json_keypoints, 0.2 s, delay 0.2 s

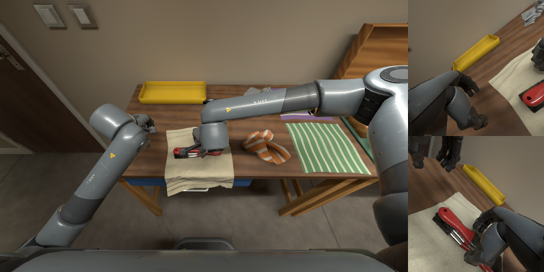R 475 15 894, 0 0 -100, 97 25 0, 55, tips 17 11 124, 27 82 125, 6 82 124, -16 83 121. L 492 213 943, 0 -1 -100, -100 -6 0, 55, tips 17 -11 124, 27 -82 125, 6 -82 125, -16 -83 121. Base. Head 0 52. Camera 125 0 1415, 62 0 -79, 0 -100 0
{"right": {"points": [474.2, 15.5, 1013.9, 438.6, 5.9, 893.8, 511.0, 24.5, 894.1], "thumb": [16.7, 10.8, 123.6], "index": [26.7, 81.9, 124.8], "middle": [5.6, 82.1, 124.5], "ring": [-15.8, 83.0, 121.4]}, "left": {"points": [491.6, 214.1, 1062.5, 454.7, 211.0, 942.4, 529.2, 215.6, 942.6], "thumb": [16.5, -11.2, 123.8], "index": [26.8, -82.3, 124.7], "middle": [5.6, -82.4, 124.7], "ring": [-15.8, -82.7, 120.9]}, "base": [0.0, 0.0, 0.000], "head": [0.002, 0.907]}

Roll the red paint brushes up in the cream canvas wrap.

{"right": {"points": [474.3, 15.8, 1042.5, 438.5, 6.1, 922.3, 511.3, 24.9, 922.6], "thumb": [16.8, 10.9, 123.7], "index": [26.7, 81.7, 124.9], "middle": [5.6, 82.3, 124.5], "ring": [-16.1, 83.1, 121.4]}, "left": {"points": [502.1, 206.7, 1062.2, 465.2, 203.3, 942.2, 539.7, 208.6, 942.3], "thumb": [16.5, -11.3, 123.8], "index": [26.8, -82.5, 124.8], "middle": [5.6, -82.3, 124.7], "ring": [-15.9, -82.9, 121.0]}, "head": [0.004, 0.906]}
